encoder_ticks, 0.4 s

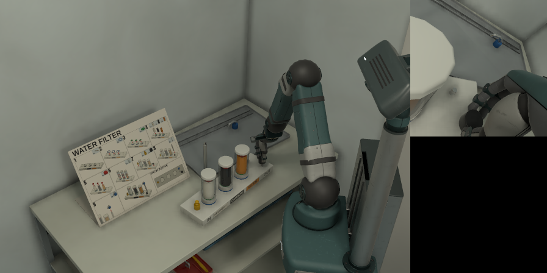R joints 69 31 123 -1 1, 247 -433 77, -5 17 -98, 34 -92 -18, 22, tips 16 28 124, 25 65 126, 6 65 125. Torso joints 691. Base. Camera 204 1141 1378, 14 -78 -61, -99 -16 -1
2828,2403,3448,2034,2063,22,16,28,124,25,65,126,6,65,125,691,0,0,2048

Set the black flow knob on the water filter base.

2831,2411,3450,2024,2066,8,17,46,119,23,55,123,6,58,122,691,0,0,2048
